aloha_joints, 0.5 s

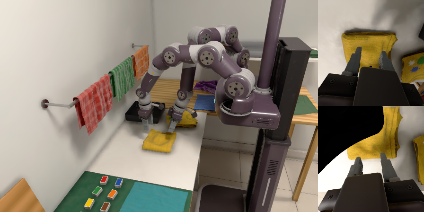R joints -46 38 36 96 69 -14 -34, 374 59 876, 34 2 -94, 16 -99 4, 44. L joints -14 49 34 63 9 35 -2, 506 60 873, -2 -9 -100, -14 -99 9, 44. Torso joints 788. Base. Camera 128 1053 1565, 26 -84 -48, -96 -27 -5
[-0.242, 0.852, 0.597, 1.091, 0.154, 0.609, -0.027, 0.47, -0.798, 0.658, 0.630, 1.684, 1.209, -0.250, -0.597, 0.47, 0.788, 0.000, 0.000, 0.000]

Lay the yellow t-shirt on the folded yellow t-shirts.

[-0.093, 0.959, 0.616, 1.024, 0.218, 0.570, -0.296, 0.50, -0.911, 1.032, 0.279, 1.611, 1.535, -0.276, -0.907, 0.50, 0.788, 0.000, 0.000, 0.000]
